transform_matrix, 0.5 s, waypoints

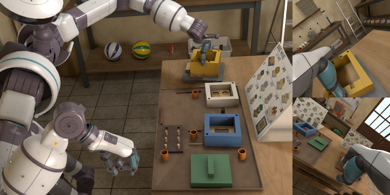R 392 -499 279, -1 0 -100, 99 -13 -1, 17, tips 21 32 154, 23 84 155, 9 55 93. L 820 457 109, 2 0 -100, -30 -95 -1, 119, tips 20 39 134, 30 -157 133, 6 -156 136. Base. Camera 516 -1236 1054, -3 82 -57, 99 -4 -10
right matrix: 0.126 0.992 -0.008 0.392 0.992 -0.126 0.002 -0.499 0.001 -0.008 -1.000 0.279; gripper: 0.017; thumb: 0.021 0.032 0.154; index: 0.023 0.084 0.155; middle: 0.009 0.055 0.093
left matrix: 0.954 -0.300 0.018 0.820 -0.300 -0.954 0.001 0.457 0.017 -0.007 -1.000 0.109; gripper: 0.119; thumb: 0.020 0.039 0.134; index: 0.030 -0.157 0.133; middle: 0.006 -0.156 0.136
base: 0.000 0.000 0.000

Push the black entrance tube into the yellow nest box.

right gripper: 0.018; middle: 0.009 0.054 0.093
left matrix: 0.954 -0.301 0.018 0.820 -0.301 -0.954 0.001 0.457 0.017 -0.007 -1.000 0.136; thumb: 0.021 0.039 0.133; index: 0.030 -0.155 0.135
